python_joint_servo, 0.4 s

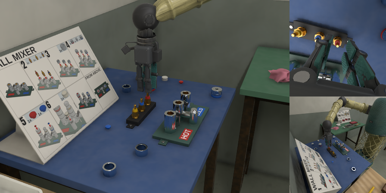R joints 104 7 58 65 117 70 40, 900 73 942, 0 -1 -100, 16 -99 0, 31. Torso joints 674. Camera 335 876 1390, 52 -73 -45, -82 -58 -1
arm.servo_j([1.810, 0.114, 1.004, 1.133, 2.041, 1.218, 0.703])
arm.gripper.move(0.031)
torso.move(0.674)

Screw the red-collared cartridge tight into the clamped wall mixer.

arm.servo_j([1.777, 0.110, 0.992, 1.128, 2.025, 1.189, 0.707])
